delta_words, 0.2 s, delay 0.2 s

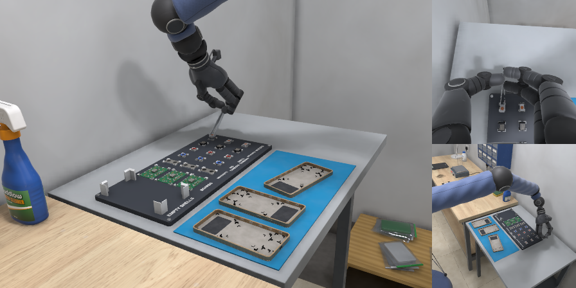R 15 322 1120, 35 82 46, 81 -2 -58, 0, tips 0 -10 159, 15 8 160, -15 10 160. Base. Camera 407, -1 36 93, 100 4 0

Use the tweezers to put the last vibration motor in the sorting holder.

R down 5 cw 1t500508495i500496497m500494497 B500500500
